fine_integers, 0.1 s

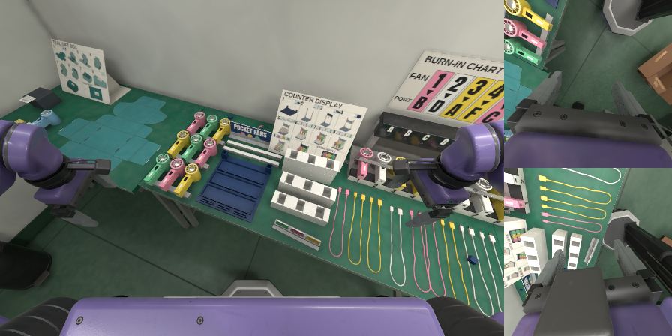R 331 -379 323, 0 0 -100, -100 -1 0, 94. L 332 380 323, 1 0 -100, -100 1 -1, 94. Base. Head 0 54. Camera 125 0 761, 58 0 -81, 0 -100 0
33128,-37921,32271,-22256,22105,-32,9400,33230,38005,32330,-22095,22246,-113,9400,0,0,0,-4,9491

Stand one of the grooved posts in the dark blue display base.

32996,-37935,32309,-22249,22099,-42,9400,33101,37996,32378,-22087,22236,-130,9400,6002,-70,-253,2,9484
